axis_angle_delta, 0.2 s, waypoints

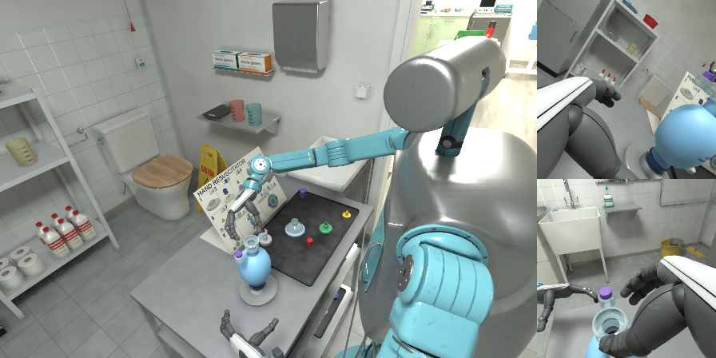R 496 -22 273, -47 50 -73, 73 68 0, 57, tips 16 11 125, 22 82 125, 4 82 125. L 421 152 123, 19 -97 -17, -98 -19 0, 96, tips 15 25 115, 21 -119 116, 4 -120 117. Base. Camera 147 556 936, 34 -75 -57, -93 -37 -7

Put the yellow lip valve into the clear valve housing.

right position: 0.0 0.0 0.0; gripper: 6.0; thumb: -0.1 -0.9 0.1; index: -0.3 1.1 0.1; middle: 0.1 -2.0 -1.1
left position: 0.0 0.0 0.0; thumb: 0.0 0.0 0.0; index: 0.0 0.0 0.0; middle: 0.0 0.1 0.0
base: 0.0 0.0 0.0
